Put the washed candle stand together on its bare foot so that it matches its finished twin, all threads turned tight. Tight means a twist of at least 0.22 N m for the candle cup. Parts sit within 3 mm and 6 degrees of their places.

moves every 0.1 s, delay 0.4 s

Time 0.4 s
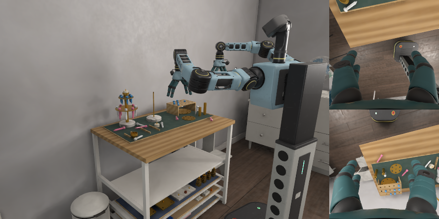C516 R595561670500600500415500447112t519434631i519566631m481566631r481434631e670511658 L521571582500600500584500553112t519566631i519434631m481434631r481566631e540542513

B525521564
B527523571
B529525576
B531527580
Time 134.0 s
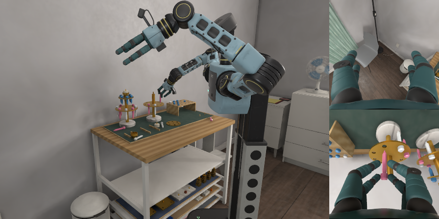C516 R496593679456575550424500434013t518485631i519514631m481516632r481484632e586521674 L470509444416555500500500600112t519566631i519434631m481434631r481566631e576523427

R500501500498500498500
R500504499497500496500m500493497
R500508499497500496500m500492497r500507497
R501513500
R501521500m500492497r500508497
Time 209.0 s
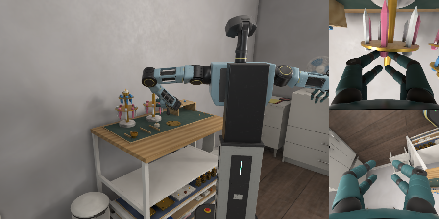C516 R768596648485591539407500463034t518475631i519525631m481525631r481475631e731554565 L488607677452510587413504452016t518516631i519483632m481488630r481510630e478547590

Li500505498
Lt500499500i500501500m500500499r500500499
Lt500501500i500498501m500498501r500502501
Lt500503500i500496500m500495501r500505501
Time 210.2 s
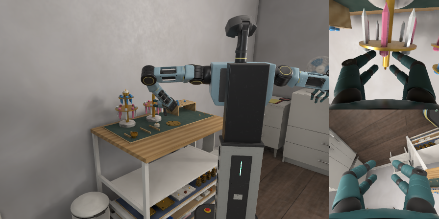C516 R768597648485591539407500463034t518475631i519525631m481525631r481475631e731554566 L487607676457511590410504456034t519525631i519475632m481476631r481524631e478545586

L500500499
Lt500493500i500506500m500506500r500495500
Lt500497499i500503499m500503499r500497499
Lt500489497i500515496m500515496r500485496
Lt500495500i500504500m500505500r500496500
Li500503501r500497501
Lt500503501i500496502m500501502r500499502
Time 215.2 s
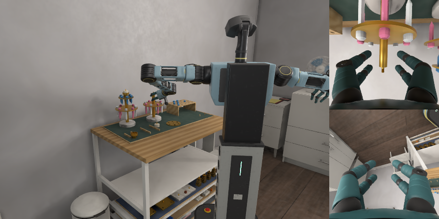C516 R768597648485591539407500463034t518475631i519525631m481525631r481475631e731554566 L484600681449557565422500438054t518535631i519465631m481465631r481535631e478541582

L548543472458498467500
L548551477459499466500
L546555483460500465500
L542558487462499465500
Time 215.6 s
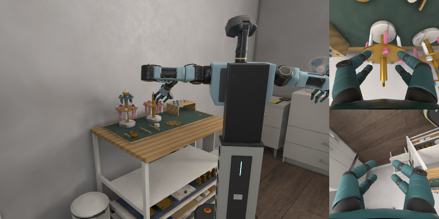C516 R768597648485591539407500463034t518475631i519525631m481525631r481475631e731554566 L496609672468590531425496434054t519535631i519465631m481465631r481535631e478542588

L537557491465499465500
L530549493472498471500
L522537495480499478500
L513522497489499487500
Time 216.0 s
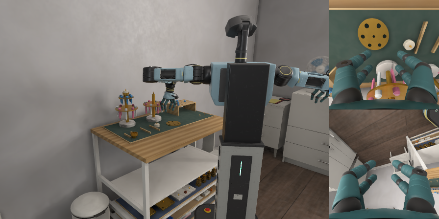C516 R768597648485591539407500463034t518475631i519525631m481525631r481475631e731554566 L509623666499600495423496436054t519535631i519465631m481465631r481535631e480548602

hold
L502504498
hold
hold
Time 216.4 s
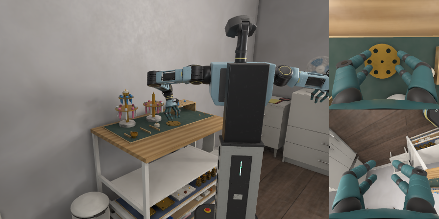C516 R768597649485591539407500463034t518475631i519525631m481525631r481475631e731554565 L518636664525592469424500435054t519535631i519465631m481465631r481535631e485555613

hold
L499506500
L499511500499499500500
L500516500
L500516499e504504507
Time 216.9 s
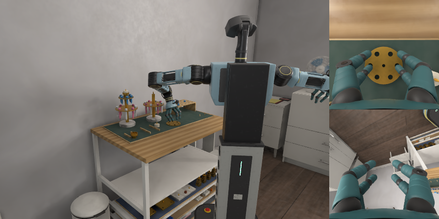C516 R768597648485591539407500463034t518475631i519525631m481525631r481475631e731554565 L518637664527591468424500435054t519535631i519465631m481465631r481535631e485556614

L500512499
hold
hold
Lm500500501
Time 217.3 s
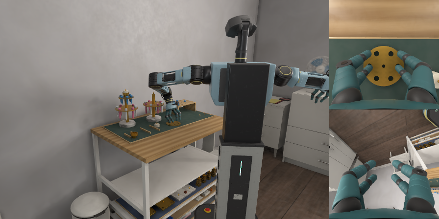C516 R768597648485591539407500463034t518475631i519525631m481525631r481475631e731554565 L518641664528590467424499435054t519535631i519465631m481465631r481535631e486558616

hold
hold
Lt500488500i500511500m500512500r500489500
Lt500494499i500509499m500509499r500491499
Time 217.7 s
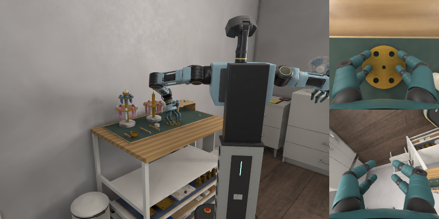C516 R768597648485591539407500463034t518475631i519525631m481525631r481475631e731554565 L518642664528591468424500435054t519535631i519465631m481465631r481535631e487558616

Lt500485497i500523495m500524495r500477495
Lt500478492i500534486m500537486r500464486
L499501499t500477492i500534484m500538484r500461484
Lt500486495i500521490m500537485r500462485
Lt500513506i500479509m500506501r500494501
Lm500507500r500492500
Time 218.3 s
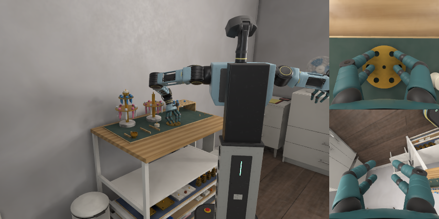C516 R768597648485591539407500463034t518475631i519525631m481525631r481475631e731554565 L518642664527591468424500435027t519524629i519480629m481471631r481530631e486557616

Lm500509500r500491500
Lm500510500r500490500
Lm500511499r500489499
Lm500512499r500488499
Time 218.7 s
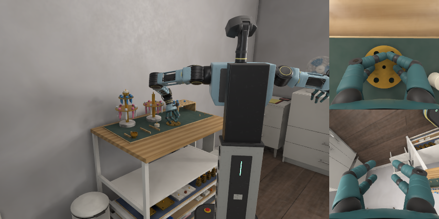C516 R768597648485591539407500463034t518475631i519525631m481525631r481475631e731554565 L518642665527591468424500435006t519515628i519493626m481471631r481530631e486557616

L499503498m500513498r500487498
Lm500514498r500485497
Lm500515497r500484497
L499497499m500516497r500483496
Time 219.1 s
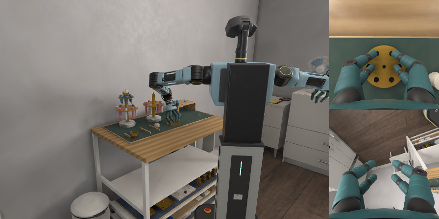C516 R768597648485591539407500463034t518475631i519525631m481525631r481475631e731554565 L518642665527591468424500435030t519523631i519477631m481471632r481529633e486557616

L499491499m500517496r500482496
L500476502499498500500m500518495r500482495
L502456507498493500500m500519495r500481495
L501438513497488501500m500520494r500480494
L498425518497483501500m500521494r500479494
L491419523497479501500m500522493r500478493
L482417526498476500500m500523493r500477493
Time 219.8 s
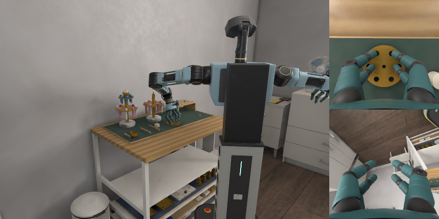C516 R768596649485591539407500463034t518475631i519525631m481525631r481475631e731554565 L518636665528590468426499433030t519523631i519477631m481471633r481529633e485556615

L473418528500473500500m500524492r500476492
L465421529502472501500m500525491r500475491
L456426529504470501500m500526491r500474491
L447434529505469501500m500527490r500473490
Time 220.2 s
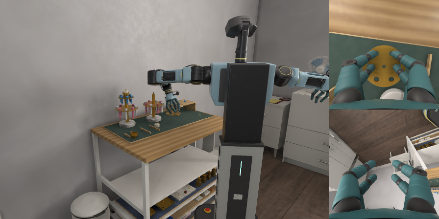C516 R768597648485591539407500463034t518475631i519525631m481525631r481475631e731554565 L517613672533590472441496419030t519523631i519477631m481471632r481529632e484551613

Re500499500 L438448528504467501500m500528490r500472490e503486507
L431467526503466500500m500529489r500471489
L435485521501469499500m500530489
L447499515499475499500m500531488r500470488
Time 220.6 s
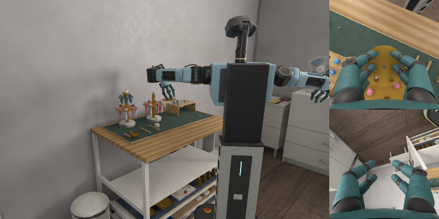C516 R768596648485591539407500463034t518475631i519525631m481525631r481475631e731554565 L507592681538591484464498407030t519523631i519477631m481471632r481529632e484546613

L465504508499484499500r500469488
L481504504499491500500m500532487r500468487
Lm500533486r500467486
Lm500534486r500466486
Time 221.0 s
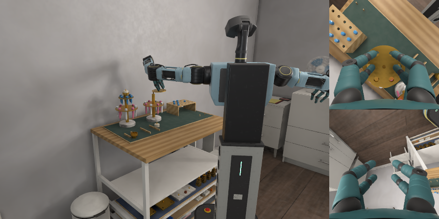C516 R768596648485591539407500463034t518475631i519525631m481525631r481475631e731554565 L485582690543591501501500400030t519523631i519477631m481471632r481529632e486544617

Lm500535485r500465485
L500500499m500536485
Lm500537484r500464484
L501501498501500501500r500463484
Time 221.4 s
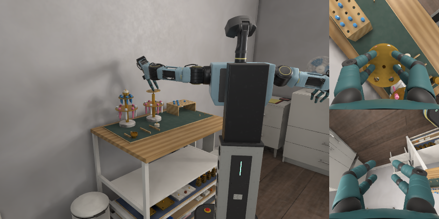C516 R768596648485591539407500463034t518475631i519525631m481525631r481475631e731554565 L481583691543590503508499400030t519523631i519477631m481471632r481529632e487544619

L502502498501500503500m500538483r500462483
L502505498501500504500
L501507498m500539483r500461483
L501507499500500502500m500540482r500461482
Lr500460482
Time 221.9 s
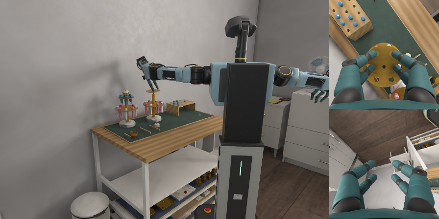C516 R768596648485591539407500463034t518475631i519525631m481525631r481475631e731554565 L481583691542591503509500400030t519523631i519477631m481471632r481529632e486544618

Lm500541482r500459482
Lm500541481r500459481
Lm500542481r500458481
hold
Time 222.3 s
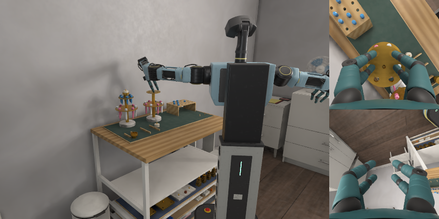C516 R768596648485591539407500463034t518475631i519525631m481525631r481475631e731554565 L481586691539592504509500400030t519523631i519477631m481471632r481529632e486544617

Lm500543480r500457480
hold
hold
L500498498
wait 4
L500503499500499500500
L500506499
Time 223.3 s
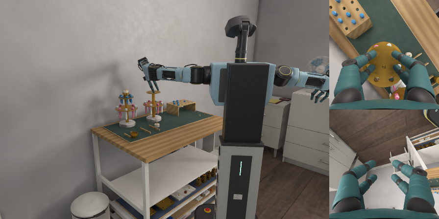C516 R768596648485591539407500463034t518475631i519525631m481525631r481475631e731554565 L481586691539592504509500400030t519523631i519477631m481471632r481529632e486544617

L500509499
L500509499
hold
hold
hold
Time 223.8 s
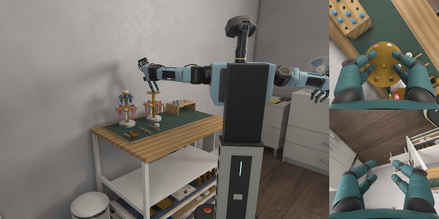C516 R768596648485591539407500463034t518475631i519525631m481525631r481475631e731554565 L481587691539592504509500400030t519523631i519477631m481471632r481529632e485545617

hold
hold
Lt500513500i500487500m500532487r500468487
Lt500517500i500483500m500527489r500473489
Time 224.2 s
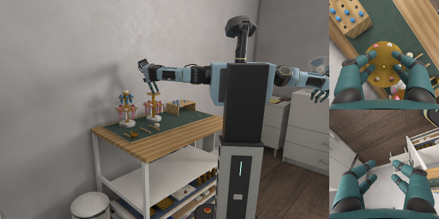C516 R768596648485591539407500463034t518475631i519525631m481525631r481475631e731554565 L481589691539592504509500400030t519523631i519477631m481471632r481529632e485545617

Lm500525490r500475490
Lm500523491r500477491
Lm500522492r500479492
Lm500520493r500481493
Lm500518493r500482493
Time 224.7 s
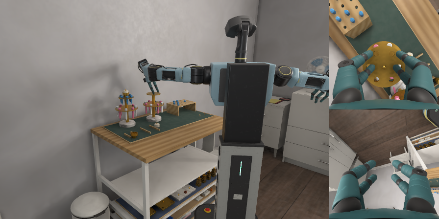C516 R768596648485591539407500463034t518475631i519525631m481525631r481475631e731554565 L481589691539592504509500400060t518539631i519462631m481471631r481529631e485545617

Lm500516494r500484494
Lm500514495r500486495
Lm500512497r500488497
Lm500510498r500489498
Lm500508498r500491499
Lm500506499r500493499
Lm500504500r500495500
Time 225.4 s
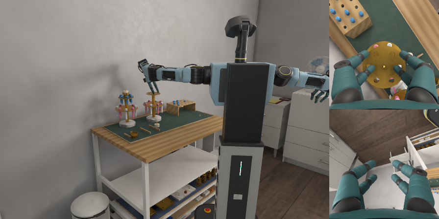C516 R768596648485591539407500463034t518475631i519525631m481525631r481475631e731554565 L481589691539592504510500400063t518540631i519460631m481470630r481530630e485545617

Lm500502500r500497500
Lm500500501r500499500
Lm500498501r500502501
Lm500496501r500504501
Lm500493501r500508501
Lm500492500r500509500
Lm500493500r500507500
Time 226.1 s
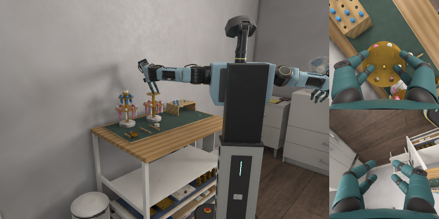C516 R768596648485591539407500463034t518475631i519525631m481525631r481475631e731554565 L481589691539592504510500400063t518540631i519460631m481470630r481530630e485545617

hold
hold
hold
L500493499r500501500
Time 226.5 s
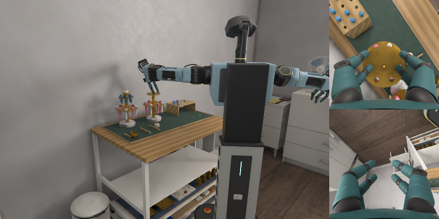C516 R768596648485591539407500463034t518475631i519525631m481525631r481475631e731554565 L481589691539592504510500400063t518540631i519460631m481462631r481538631e485545617

L501486500500499500500t500494500i500506500m500506500r500494500
L511481507500495501500t500488500i500512500m500512500r500488500
L523482515499488501500t500488500i500512500m500512500r500488500
L541493528498480502500i500508500m500508500r500493500
L555508539497472502500t500493499i500510498m500511498r500490498
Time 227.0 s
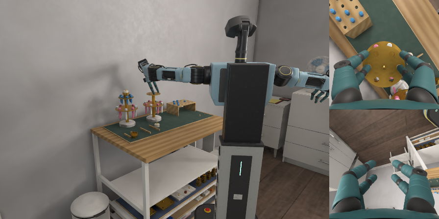C516 R768596648485591539407500463034t518475631i519525631m481525631r481475631e731554565 L481588691539592504510500400063t518540631i519460631m481460631r481539631e485545617

L564524545497468501500t500496500i500505500m500504500r500496500e511505519
L566536546498466501500t500492498i500512497m500512497r500488497
L565545544499466501500t500500501i500500501m500500501r500500501
L564551541501466500500
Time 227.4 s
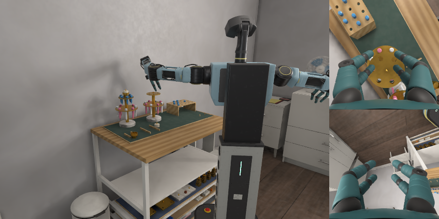C516 R768596648485591539407500463034t518475631i519525631m481525631r481475631e731554565 L491584698536593508527499404038t519527631i519472631m481473631r481528631e487544619

L562553537503467500500t500503501
L558552533504468499500
L547542526504474499500i500499500
L535531518504481499500m500499500
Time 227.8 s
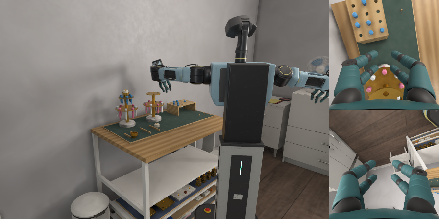C516 R768597649485591539407500463034t518475631i519525631m481525631r481475631e731554565 L509595711530594516555496417027t519523631i519479630m481479630r481521630e492547627

L520518510503489499500
hold
hold
hold
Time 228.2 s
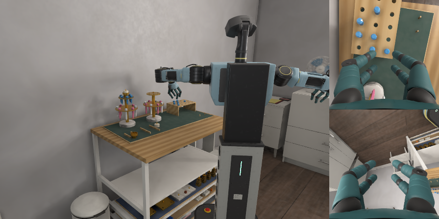C516 R768597648485591539407500463034t518475631i519525631m481525631r481475631e731554565 L526610722523594527579498438033t519525631i519476631m481476631r481524631e497552633

hold
hold
hold
hold
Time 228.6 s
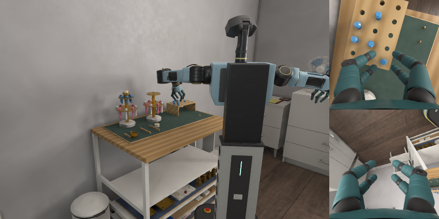C516 R768597648485591539407500463034t518475631i519525631m481525631r481475631e731554565 L529613724522593530583499444033t519525631i519475631m481476631r481524631e498553633

L499500499
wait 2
L499508501501500500500e502500502
L500517503
L501523504
L501523503
L501516502
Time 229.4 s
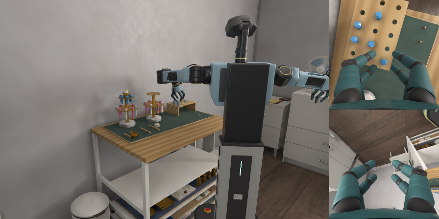C516 R768597648485591539407500463034t518475631i519525631m481525631r481475631e731554565 L529614724522593530583499444033t519525631i519475631m481476631r481524631e498553633

L500509500
hold
Lt500495500i500505500m500505500r500495500
hold
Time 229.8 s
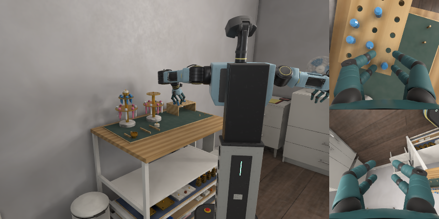C516 R768597649485591539407500463034t518475631i519525631m481525631r481475631e731554565 L530620725522593531583499444033t519525631i519475631m481476631r481524631e500555635

Lt500495500i500505500m500505500r500495500
Lt500495500i500505500m500506500r500495500
Lt500495500i500505500m500506500r500495500
Li500505500
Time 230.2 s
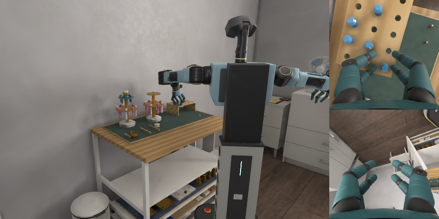C516 R768597648485591539407500463034t518475631i519525631m481525631r481475631e731554565 L530621725521593531583500444027t519521631i519478631m481478631r481521631e501556635

Lt500497499i500505498m500506498r500495498
Lt500493498i500511496m500512496r500488496
Lt500490496i500515493m500517493r500483493
Lt500492497i500512495m500515494r500486494
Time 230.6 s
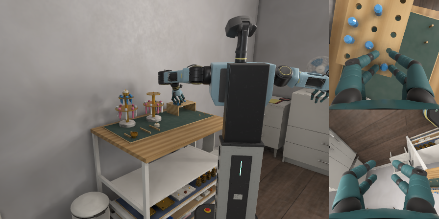C516 R768597648485591539407500463034t518475631i519525631m481525631r481475631e731554565 L530621725521593531583500444015t518515631i519484631m481482632r481516631e501556635

Lt500505502i500493503m500502500r500500501
hold
Li500491504
Lm500503500
